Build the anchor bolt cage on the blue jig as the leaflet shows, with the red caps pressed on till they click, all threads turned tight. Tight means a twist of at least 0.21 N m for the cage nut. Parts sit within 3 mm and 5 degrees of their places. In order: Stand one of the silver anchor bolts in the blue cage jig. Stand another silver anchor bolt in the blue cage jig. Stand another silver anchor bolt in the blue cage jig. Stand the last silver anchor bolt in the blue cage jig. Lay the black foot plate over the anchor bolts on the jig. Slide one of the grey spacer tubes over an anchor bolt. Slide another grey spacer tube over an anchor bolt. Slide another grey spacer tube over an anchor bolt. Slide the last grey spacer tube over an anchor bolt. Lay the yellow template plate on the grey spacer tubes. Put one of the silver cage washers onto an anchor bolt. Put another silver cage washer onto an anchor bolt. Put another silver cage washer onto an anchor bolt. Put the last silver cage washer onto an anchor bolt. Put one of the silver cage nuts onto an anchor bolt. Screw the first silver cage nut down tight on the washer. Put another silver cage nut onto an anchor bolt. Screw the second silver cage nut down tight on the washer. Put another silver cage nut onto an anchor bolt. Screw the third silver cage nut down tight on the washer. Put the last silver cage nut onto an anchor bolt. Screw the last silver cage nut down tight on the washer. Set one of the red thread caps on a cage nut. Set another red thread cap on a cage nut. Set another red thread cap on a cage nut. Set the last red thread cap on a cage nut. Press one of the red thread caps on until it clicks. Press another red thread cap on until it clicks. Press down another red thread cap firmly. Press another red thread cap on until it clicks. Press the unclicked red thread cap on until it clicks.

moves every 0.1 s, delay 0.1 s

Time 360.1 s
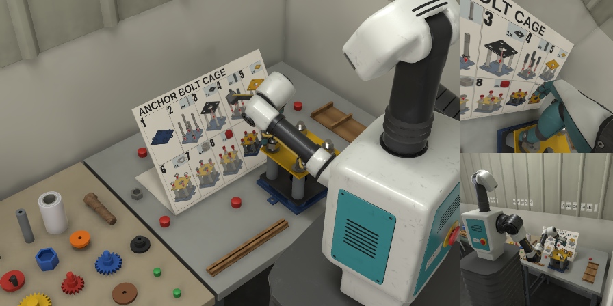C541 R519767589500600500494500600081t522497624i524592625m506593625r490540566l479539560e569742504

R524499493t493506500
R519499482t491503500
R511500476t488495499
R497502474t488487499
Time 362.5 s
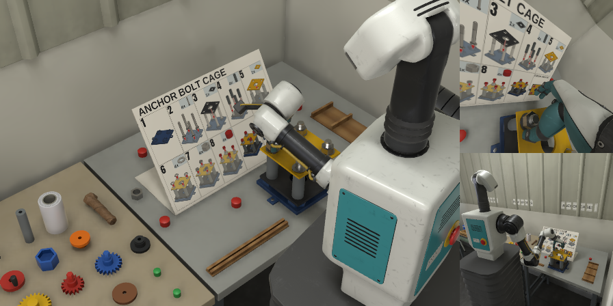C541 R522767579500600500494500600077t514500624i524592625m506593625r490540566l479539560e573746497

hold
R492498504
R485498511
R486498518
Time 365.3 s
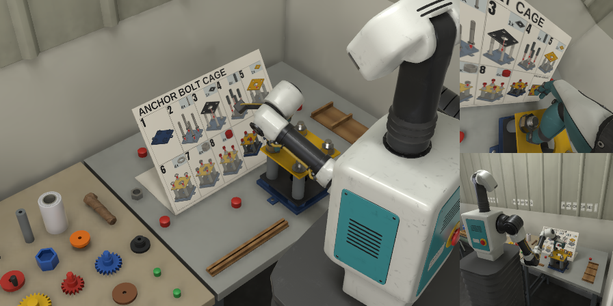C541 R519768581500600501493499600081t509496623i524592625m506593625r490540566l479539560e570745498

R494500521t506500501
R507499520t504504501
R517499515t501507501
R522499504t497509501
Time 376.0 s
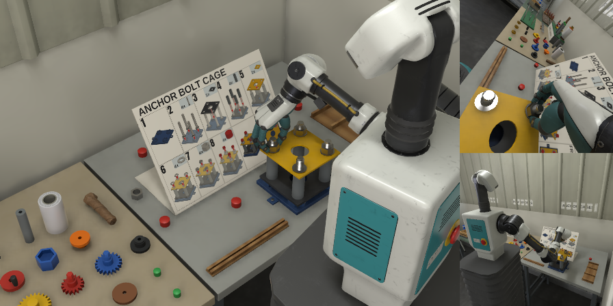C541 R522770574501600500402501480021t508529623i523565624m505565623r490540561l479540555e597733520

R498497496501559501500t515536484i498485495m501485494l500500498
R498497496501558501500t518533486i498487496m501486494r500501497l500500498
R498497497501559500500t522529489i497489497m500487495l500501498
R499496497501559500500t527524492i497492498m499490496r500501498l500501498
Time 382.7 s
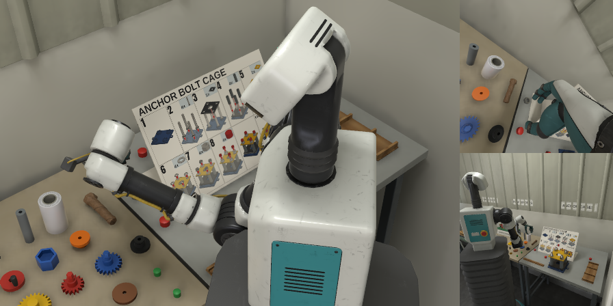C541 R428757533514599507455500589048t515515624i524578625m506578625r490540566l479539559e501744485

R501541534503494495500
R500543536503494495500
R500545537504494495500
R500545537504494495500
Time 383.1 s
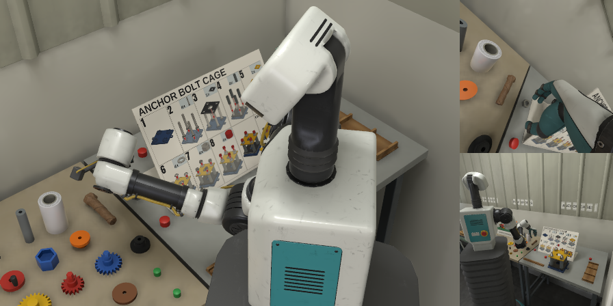C541 R429771544520597511449501586048t515515624i524578625m506578625r490540566l479539559e505744490

R500541534504494495500
R500535529503495496500
R500526522503496498500
R501518516502497499500
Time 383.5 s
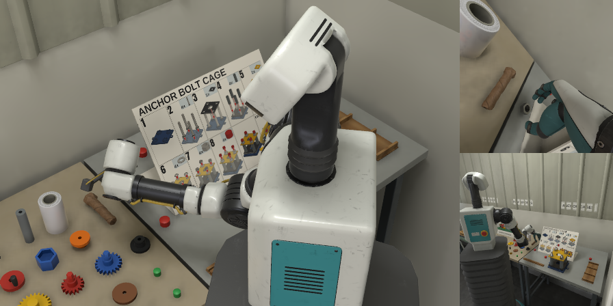C541 R429788558525595516443501582048t515515624i524578625m506578625r490540566l479539559e503741495

R500508508
R500502503
R500499499501500500500
hold
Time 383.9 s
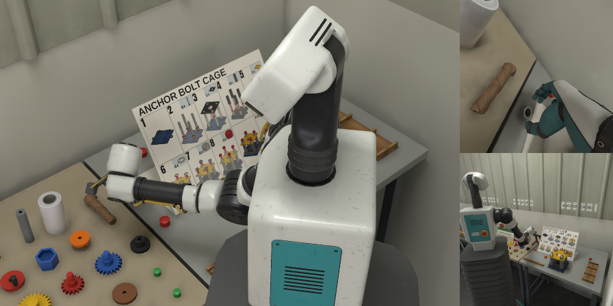C541 R429793563526595518441500581048t515515624i524578625m506578625r490540566l479539559e501740496

hold
hold
R505502502500499500500
R508507505500498500500
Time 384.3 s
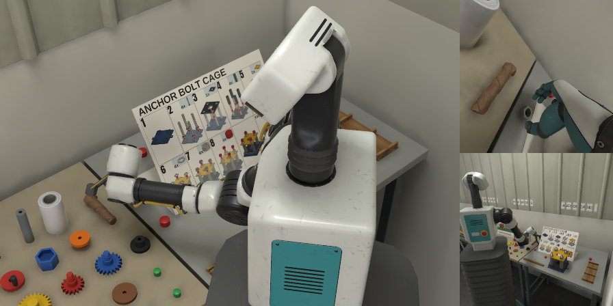C541 R429793563526595519441500581048t515515624i524578625m506578625r490540566l479539559e501740496

R508514505
R504517502500499500500
R501516499
R500511498
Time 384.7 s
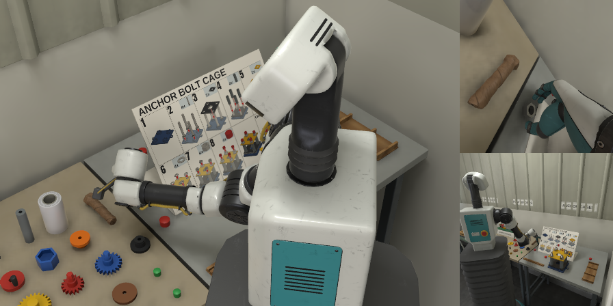C541 R431799565526595519440500580048t515515624i524578625m506578625r490540566l479539559e503741496

R500505498
R500501499
hold
hold
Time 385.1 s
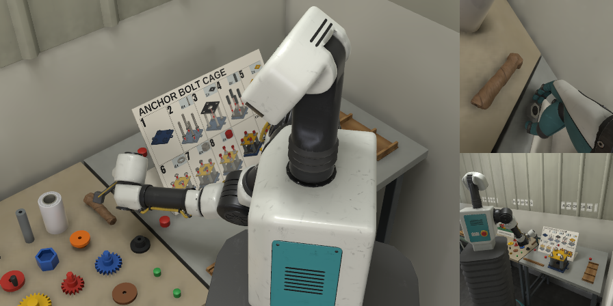C541 R431801564526595520440500580048t515515624i523577625m506578625r490540566l479539559e502740496

hold
Rt501514500i498500500m498489500
Ri498491501
Rm499489500
Rm500493499
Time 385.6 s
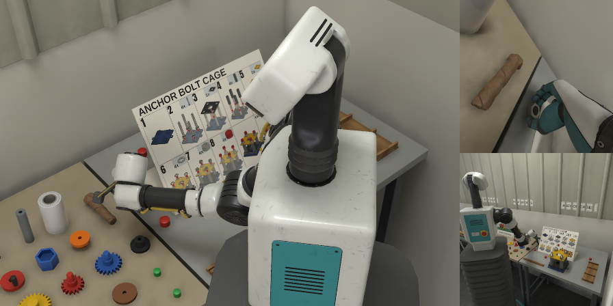C541 R430801564525595520440499580031t516526624i521575626m504569626r490540566l479539559e502740496

Rt500505500m500490499
Rt500507500m500487498
Rt500509499m500487497
Rt500512498i499496500m500485494
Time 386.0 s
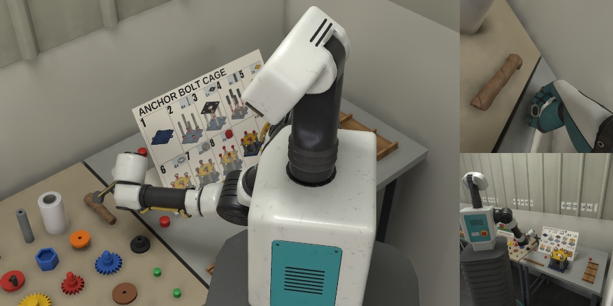C541 R430801565525595520440499580026t517526626i521569626m504565627r490540566l479539559e502740496

Rt500514496i499495500
Rt499514496i499495500m501488494
hold
Rt497505498m503500497
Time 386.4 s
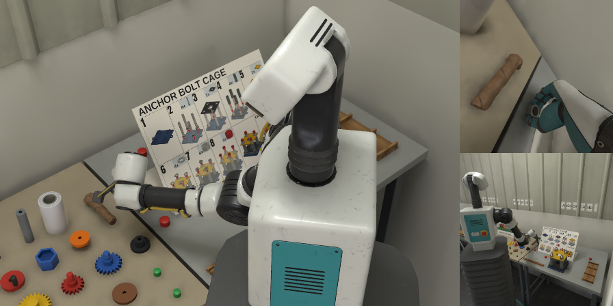C541 R430801564525595520440500580025t517526625i520568627m502564626r490540566l479539559e501740496

Rt496508498m504499497
R502497498t496511497m504498497
R502488497500499499500t498513496m502494497
R499478494500495499500t500515496m499491498
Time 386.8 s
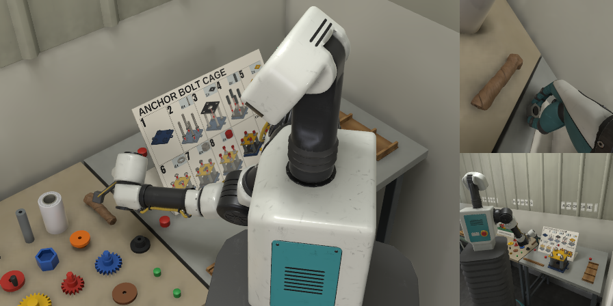C541 R431801564526595520440500580026t513526624i520567627m507567625r490540566l479539559e502740496

R494469487500490500500t501517496i499494500m496489499
R490464478499486500500
R486461471499483500500
R483459467500481500500
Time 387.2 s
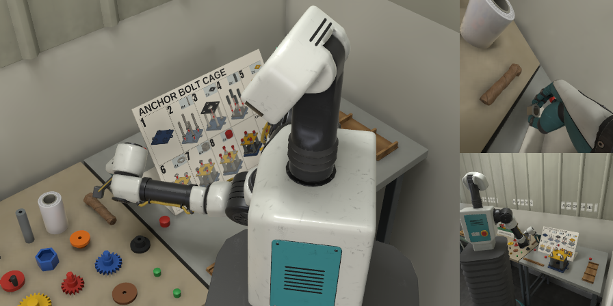C541 R428790559523595523429500571025t514528624i519568628m503567627r490540566l479539559e506742496

R483460466500480500500
R482459465499480499500
R482460466499481499500
R482460466499481500500
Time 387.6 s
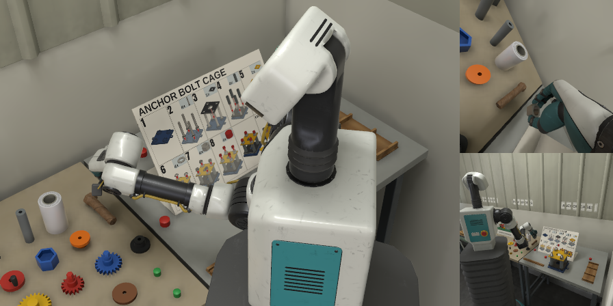C541 R421775546517595528413501550025t514528624i519568628m502567627r490540566l479539559e508743493

R482461466499481500500
R484463468500482500500
R486466472500483499500
R489473477500487500500
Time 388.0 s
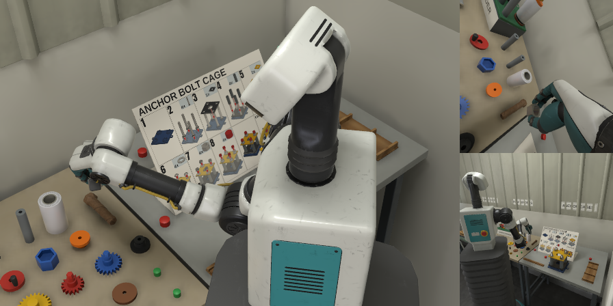C541 R414761534510595531404501527025t514528624i519568628m502567627r490540566l479539559e503743490

R491479483499490500500
R495487489499494500500
R498492495
hold
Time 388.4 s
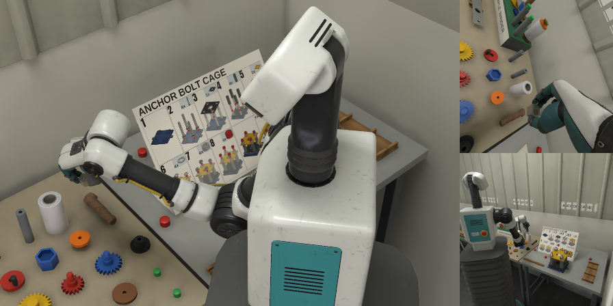C541 R410754528506595531401502514025t514528624i519568628m502567627r490540566l479539559e498742487

hold
hold
B500500498
B500502491
B501503481
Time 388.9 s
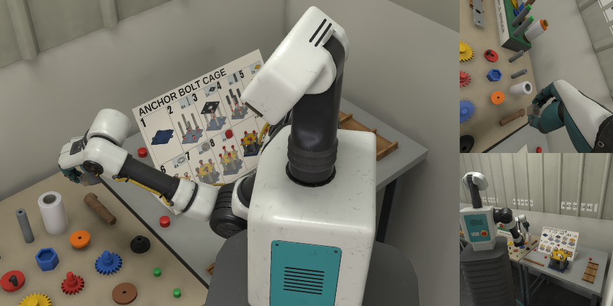C541 R411754529506595531401502515025t514528624i519568628m502567627r490540566l479539559e498742488

B501505471
B501507462
B502509453
B503510445
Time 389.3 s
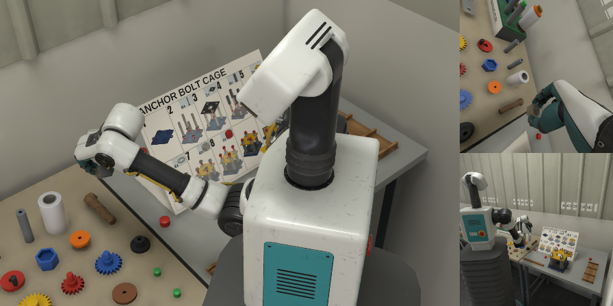C541 R423754538510595530403502526025t514528624i519568628m502567627r490540566l479539559e505742487

R500498498 B503510438
B503512430
B503513425
B503514421
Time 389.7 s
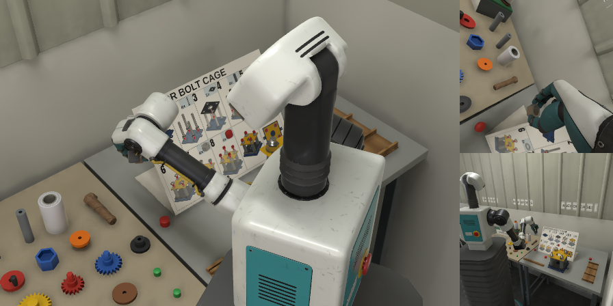C541 R446754550515595528410502544025t514528624i519568628m502567627r490540566l479539559e516742484

B504514418
B504514417
B504514416
B503514418
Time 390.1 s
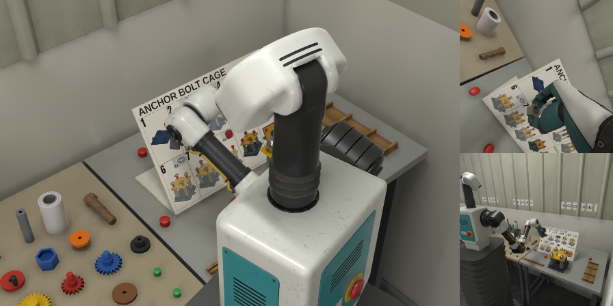C541 R473753558521595524422502562025t514528624i519568628m502567627r490540566l479539559e527742480

B504514418
B504514422
B503513426
B502511433
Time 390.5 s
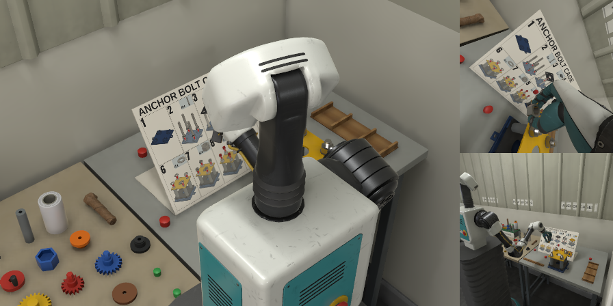C541 R504753561526595518438502579025t514528624i519568628m502567627r490540566l479539559e539742472

B503510439
B503509447
B502508454
B501506464
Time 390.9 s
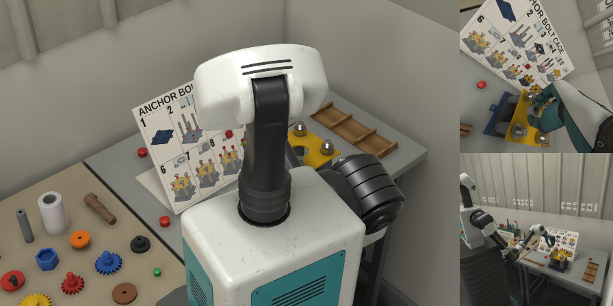C541 R527754558528595514453501588025t514528624i519568628m502567627r490540566l479539559e546742464

B501505473
B500503483
hold
hold
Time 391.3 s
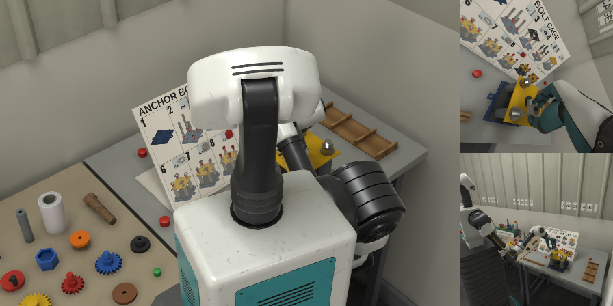C541 R537754555529595512459502591025t514528624i519568628m502567627r490540566l479539559e549742460

hold
hold
hold
hold
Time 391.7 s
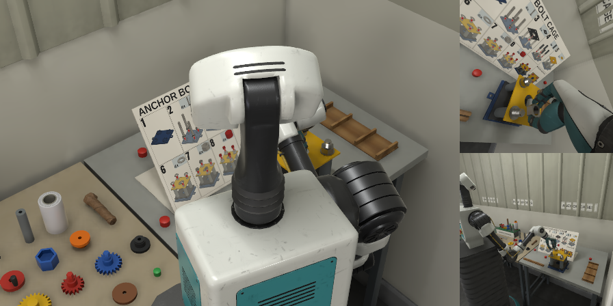C541 R537754555530595512459502591025t514528624i519568628m502567627r490540566l479539559e549742459

hold
hold
R500505497
R500512496500501500500
R500512496
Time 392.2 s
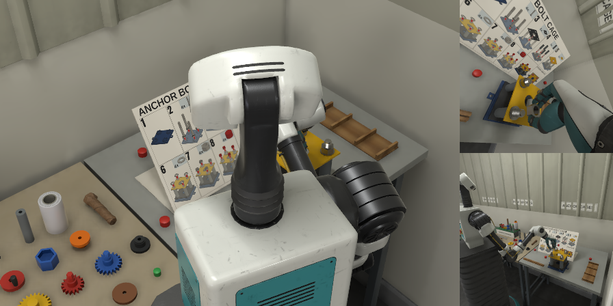C541 R537755555530595512459502591025t514528624i519568628m502567627r490540566l479539559e549743458

R499506498
R499502499
R499501499
hold
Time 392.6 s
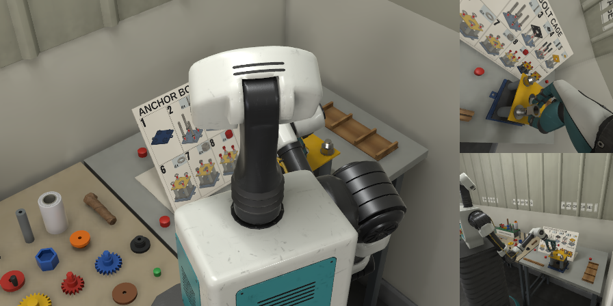C541 R537758554530595511460502592025t514528624i519568628m502567627r490540566l479539559e549743457

hold
hold
R500499498502500501500
R500499497504500503500
R501500496505500505500
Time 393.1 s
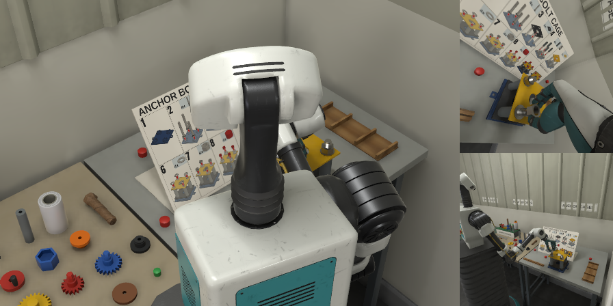C541 R537758554529595512460501592025t514528624i519568628m502567627r490540566l479539559e550744457

R501502496505500505500
R501504498
R500507498
R499509499
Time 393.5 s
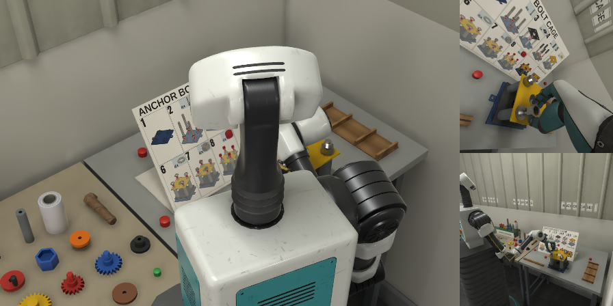C541 R537760554524596517460493591025t514528624i519568628m502567627r490540566l479539559e554745453

R499512499
R499512499
R499509499500501500500
R499505500500508500500t498502500m502496498
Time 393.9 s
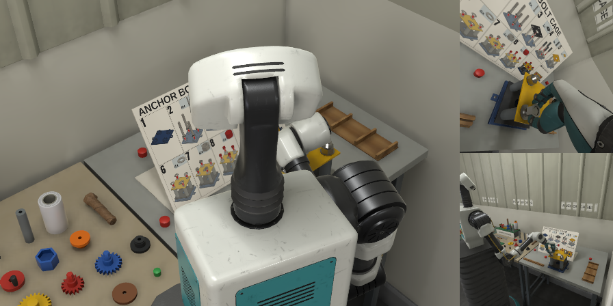C541 R537765554524596517460493592025t514528625i519568628m502567627r490540566l479539559e554746451

R499502500500515500500t499504499m503493496
R499502501500520500500t499506499m503492495
R499501500500522500500t501509498i500493499m502489494
R499501500500523500500t503513497m500487494
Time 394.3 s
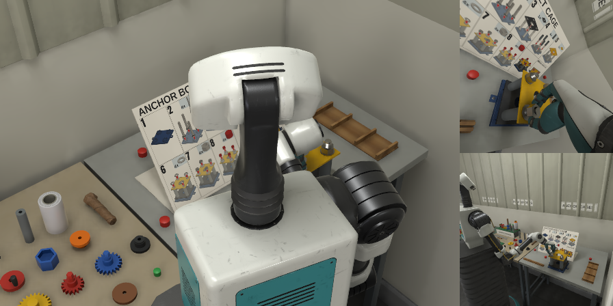C541 R537766554526596514475493597026t512525625i519566628m505566625r490540566l479539559e548746451

R499500499500523500500t505517496i499493499m498486496
R499500499500522500500
R499500499499522500500
R499500500499523499500
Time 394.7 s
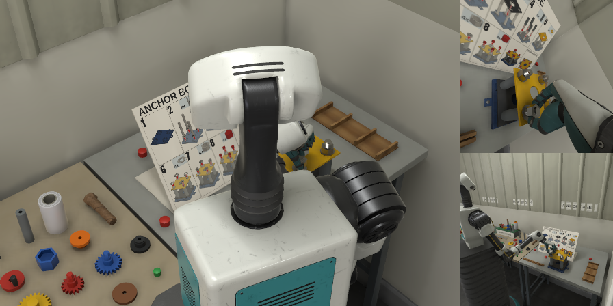C541 R537766555528596506504492600025t513526625i518566628m504565626r490540566l479539559e540745453

R499501500500523499500
R499500500500522500500
R500500499500522500500t500504500m501498500
R500500499500522500500t501507499m501497499
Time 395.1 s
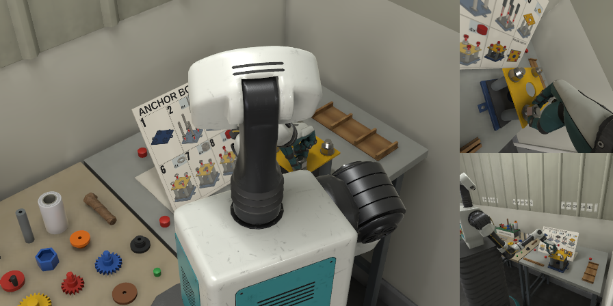C541 R537766555529596497532493594025t514526625i518566628m503565626r490540566l479539559e533742458

R499500499500523500500t502511498m501495498
R499500499500522500500t503514497m501492497
R500500499500522500500t504517496m500490497
R500500499500522500500t504520494m500488495
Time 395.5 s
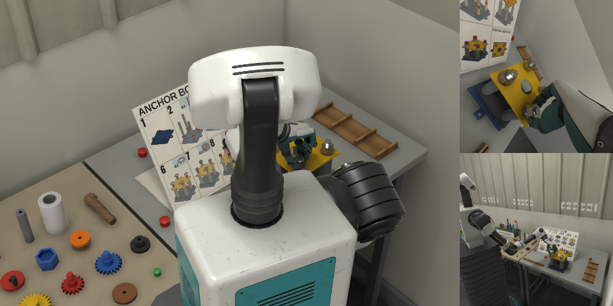C541 R537766555526596488561493579025t514526625i518566628m505566626r490540566l479539559e527737466

R500500500500523500500
R500500500500523500500
R500500500500522500500t500503499m500497499
R500499500500522500500t500505500m500495499
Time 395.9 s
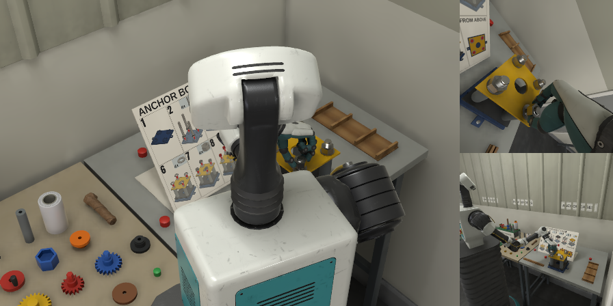C541 R538766555522596482579493560024t515527625i518566628m504566626r490540566l479539559e525732471

R500499500500522500500t501508499m500492498
R500500499500522500500t502512499m500490497
R500500499500520500500t504515497m500488496
R499499498500514500500t505519496m500486495
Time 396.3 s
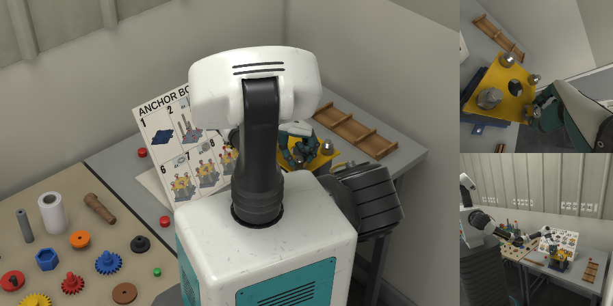C541 R538766556516596476594492533025t513525625i518565628m504566626r490540566l479539559e523722481

R499499498499507500500
hold
R498500498500501501500
hold
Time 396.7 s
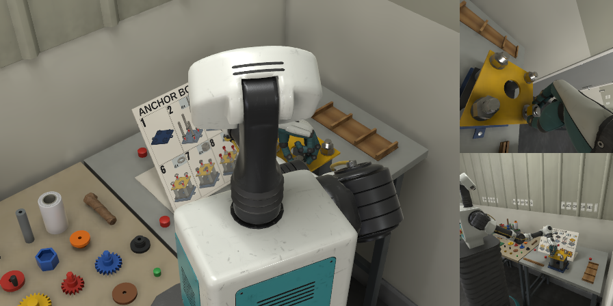C541 R538766555514596474597493524024t515526625i518566628m503565626r490540566l479539559e522720483

hold
hold
Rt500501499i500496499m501499499
Rt499500500i500499500m500499500
Rt500498500i499502500m500502500
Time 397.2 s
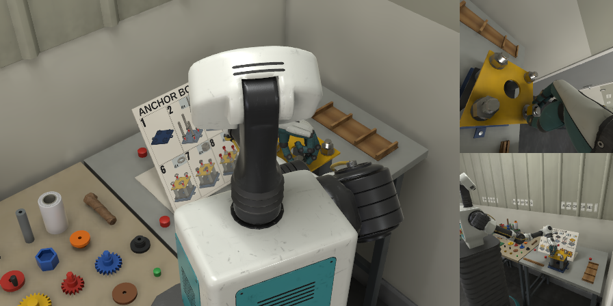C541 R538766555513596474597493524025t516526625i517567628m503566626r490540566l479539559e522720483

R499499498501500500500t500496500i499504500m499503500
R499498498502500501500t500491499i498513498m500509499
R500498497504500502500t500482499i502521496m501522498
R500498497506500503500t500478499i504521497m503525499
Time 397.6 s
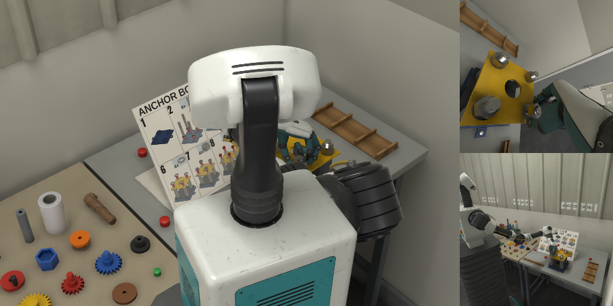C541 R538766555513596475597493524036t515521625i516573628m502571626r490540566l479539559e523721482

R501498496508500504500t500485499i505513498m503515499
R500497496510500505500i505505500
R500498495510499505500t500499500i503500500
R500499495510499505500i502499500m501499500
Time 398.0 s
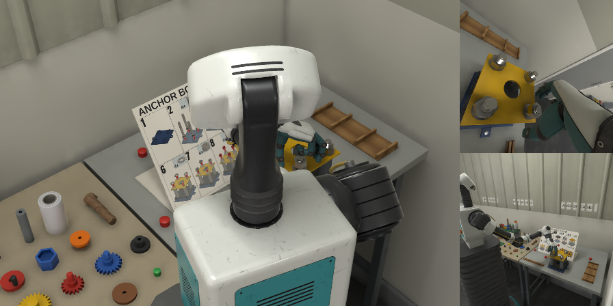C541 R538766555506599487597497523077t515501624i522594625m505593625r490540566l479539559e526729476

R500499496509500505500
R500498496508500504500
R500498497506500503500
hold
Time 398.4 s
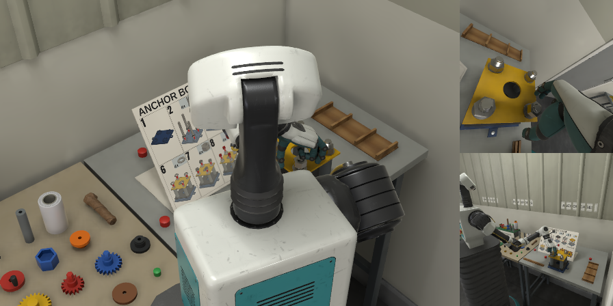C541 R538766554501600498597500524076t515501624i523592625m506592625r490540566l479539559e528733471

R500498498502500501500
hold
hold
hold
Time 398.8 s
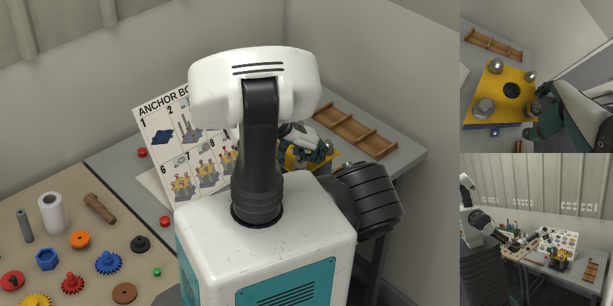C541 R538766554499600500597501524076t515501624i523592625m506592625r490540566l479539559e528734470

R499498499500506500500
R500498499500511500500
R505497499500510500500
R511496500
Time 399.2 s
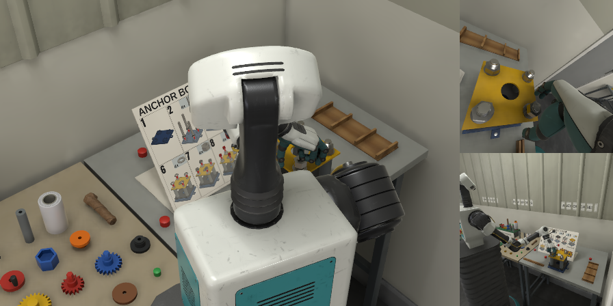C541 R538766554499600500599501515076t515501624i523592625m506592625r490540566l479539559e528733471

R515496500
R516497501
R515499508
R514499515
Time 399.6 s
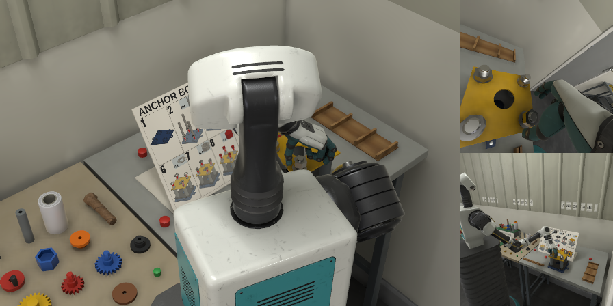C541 R544766556499600500599501513076t515501624i523592625m506592625r490540566l479539559e532732473

R516498514
R521498507
R522498495t500506501
R519498484t497508501
